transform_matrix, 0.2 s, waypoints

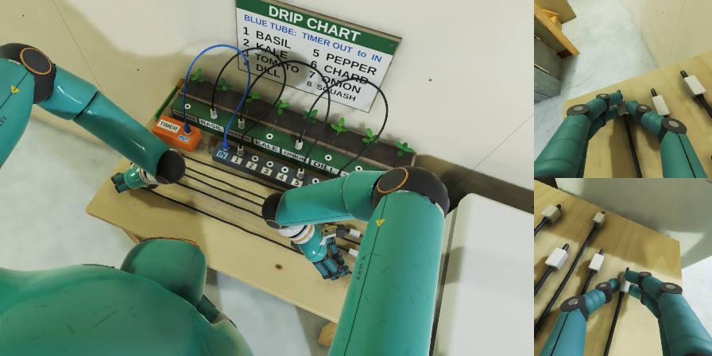R 369 -241 740, -1 -71 -71, -92 -27 29, 7, tips 0 -12 146, 12 10 147, -12 14 147. L 370 344 740, -1 71 -70, 92 -27 -28, 7, tips 0 13 146, 12 -8 148, -12 -13 147. Base. Camera 91 -140 1567, 45 15 -88, 38 -92 3
right matrix: 0.398 -0.917 -0.014 0.369 -0.653 -0.273 -0.706 -0.241 0.644 0.290 -0.708 0.740; gripper: 0.007; thumb: 0.000 -0.012 0.146; index: 0.012 0.010 0.147; middle: -0.012 0.014 0.147
left matrix: 0.389 0.921 -0.007 0.370 0.651 -0.270 0.710 0.344 0.652 -0.281 -0.704 0.740; gripper: 0.007; thumb: 0.000 0.013 0.146; index: 0.012 -0.008 0.148; middle: -0.012 -0.013 0.147
base: 0.000 0.000 0.000

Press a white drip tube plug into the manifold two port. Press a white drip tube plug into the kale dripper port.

right matrix: 0.399 -0.917 -0.016 0.368 -0.654 -0.273 -0.705 -0.241 0.642 0.292 -0.709 0.738; gripper: 0.006; thumb: 0.000 -0.013 0.146; index: 0.012 0.005 0.147; middle: -0.012 0.013 0.147
left matrix: 0.390 0.921 -0.007 0.370 0.652 -0.271 0.708 0.345 0.650 -0.281 -0.706 0.738; gripper: 0.000; thumb: 0.000 -0.010 0.133; index: 0.012 0.009 0.138; middle: -0.012 0.006 0.138
